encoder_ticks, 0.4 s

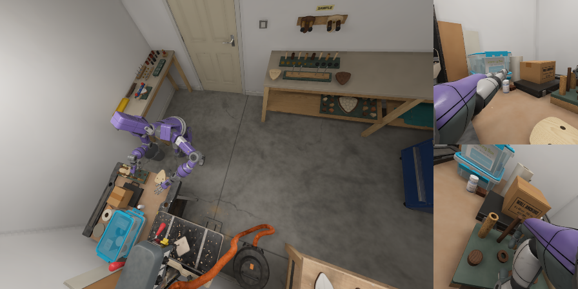R joints 38 14 -7 128 1 -102 26, 472 -207 92, 2 2 -100, 96 -27 2, 26, tips 16 19 106, 16 75 107, 6 44 75, -10 41 66. L joints 86 66 -87 107 128 -3 -24, 515 130 99, 11 -65 -75, -89 28 -37, 30, tips 56 -104 74, 27 -144 97, 4 -153 102, -18 -144 97. Torso joints 418. Base. Camera 472 1034 1553, -31 -30 -90, -29 93 -21
2477,2206,1969,3509,2060,891,2340,26,16,19,106,16,75,107,6,44,75,-10,41,66,3023,2794,1053,3265,3499,2010,1780,30,56,-104,74,27,-144,97,4,-153,102,-18,-144,97,418,0,0,2048

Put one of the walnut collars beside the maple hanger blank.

2501,2206,1971,3427,2045,926,2344,26,16,19,107,16,75,107,6,43,74,-10,41,66,3022,2794,1054,3265,3500,2010,1780,30,56,-104,74,26,-143,97,4,-153,102,-18,-145,97,418,0,0,2048
